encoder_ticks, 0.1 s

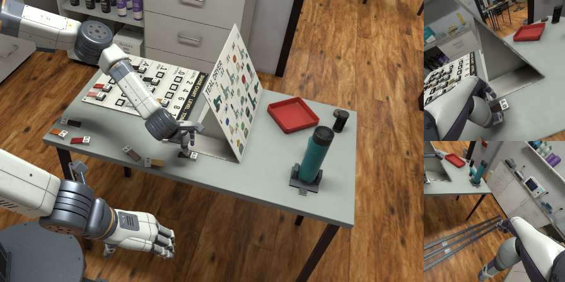R joints -4 141 -35 125 -25 1 155, 418 -451 1087, 0 0 -100, 100 0 0, 96, tips 15 -12 123, 21 106 124, 4 106 125, -13 107 122, -28 104 102. L joints 70 -2 -102 57 40 -85 138, 646 -6 856, 22 -12 -97, -48 -88 0, 21, tips 15 -22 125, 15 -71 125, 7 -44 74, -10 -40 66, -22 -39 60. Torso joints 770. Base. Camera 388 -856 1827, 25 64 -72, 96 -27 9
1999,3654,1652,3466,1762,2063,3810,96,15,-12,123,21,106,124,4,106,125,-13,107,122,-28,104,102,2846,2024,892,2701,2509,1082,3619,21,15,-22,125,15,-71,125,7,-44,74,-10,-40,66,-22,-39,60,770,0,0,2048

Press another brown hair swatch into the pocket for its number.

2000,3654,1652,3466,1762,2064,3811,96,15,-12,123,21,106,124,4,106,125,-13,107,122,-28,104,102,2843,2027,900,2703,2502,1079,3617,20,15,-22,125,15,-71,125,7,-44,74,-10,-40,66,-22,-39,60,769,0,0,2048
